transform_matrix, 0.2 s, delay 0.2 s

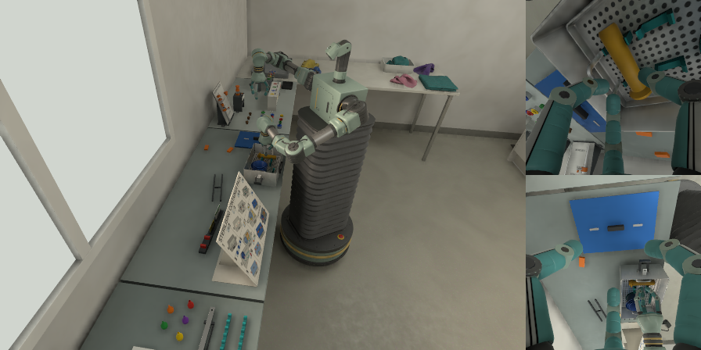R 322 -420 327, 0 1 -100, -41 91 1, 77, tips 0 -47 146, 41 24 146, -40 23 147. L 380 -118 109, -20 -28 -94, 53 77 -34, 28, tips 0 40 147, 11 -7 147, -12 -7 147. Base. Camera 1007 1300 1143, -30 -72 -63, -93 38 2
right matrix: -0.910 -0.414 0.001 0.322 -0.414 0.910 0.007 -0.420 -0.004 0.006 -1.000 0.327; gripper: 0.077; thumb: 0.000 -0.047 0.146; index: 0.041 0.024 0.146; middle: -0.040 0.023 0.147
left matrix: -0.824 0.532 -0.198 0.380 0.567 0.774 -0.282 -0.118 0.003 -0.345 -0.939 0.109; gripper: 0.028; thumb: 0.000 0.040 0.147; index: 0.011 -0.007 0.147; middle: -0.012 -0.007 0.147
base: 0.000 0.000 0.000

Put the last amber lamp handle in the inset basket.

right matrix: -0.910 -0.414 0.001 0.322 -0.414 0.910 0.007 -0.421 -0.004 0.006 -1.000 0.327; gripper: 0.078; middle: -0.040 0.024 0.147
left matrix: -0.819 0.537 -0.200 0.380 0.573 0.770 -0.279 -0.119 0.004 -0.344 -0.939 0.150; gripper: 0.029
